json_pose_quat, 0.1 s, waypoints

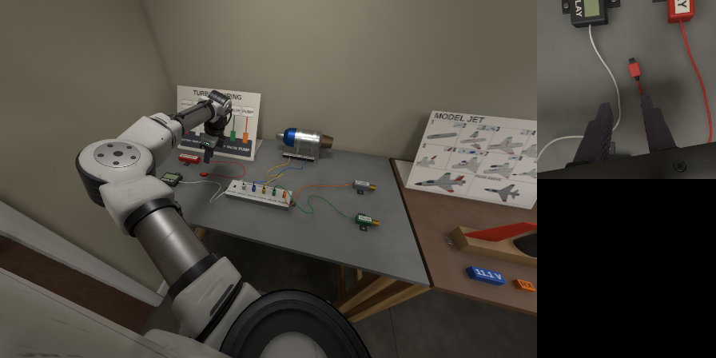R 712 419 114, -11 34 -93, 98 19 -4, 30. Camera 248 24 550, 68 21 -70, 30 -95 0
{"arm": {"position": [0.712, 0.419, 0.114], "rotation": [0.155, -0.627, -0.757, -0.099], "gripper": 0.030}}

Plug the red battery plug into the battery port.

{"arm": {"position": [0.719, 0.442, 0.063], "rotation": [0.231, -0.603, -0.742, -0.182]}}
